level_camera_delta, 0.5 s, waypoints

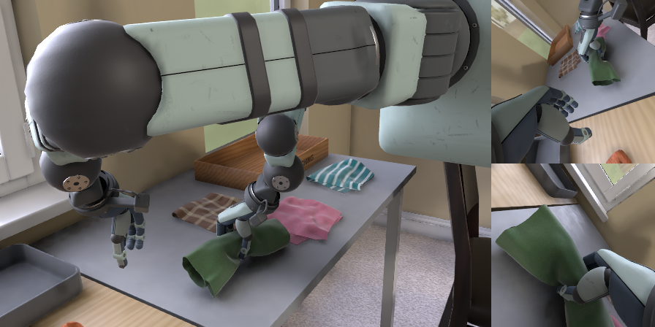R -40 447 779, -2 100 1, -85 -3 52, 17, tips 13 22 105, 18 52 106, 3 51 105, -11 48 103. L -193 351 624, 0 100 -1, -14 0 -99, 40, tips 12 -13 104, 18 -66 105, 3 -65 106, -10 -66 102. Base. Camera 1223, -1 33 94, 100 4 0

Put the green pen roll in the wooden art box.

R489460517502501502486t499506499i500495499m501500500r500497499 L500500500500500500501t500500500i500500500m500500500r500500500 B500500500
